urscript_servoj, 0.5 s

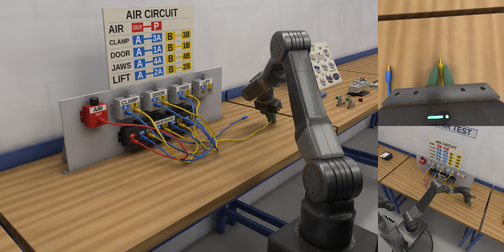R joints 26 48 71 -33 48 76, 589 -421 27, 7 -49 -87, -99 -14 0, 12. Torso joints 353. Base. Camera -362 846 555, 73 -59 -34, -64 -77 -1
servoj([0.4543, 0.8408, 1.2327, -0.5835, 0.8438, 1.3200])
rq_move(226)
set_torso([0.353])
set_base([0.000, 0.000, 0.0000])

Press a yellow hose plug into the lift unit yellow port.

servoj([0.4009, 0.6797, 1.2183, -0.4347, 0.8763, 0.9228])
rq_move(255)
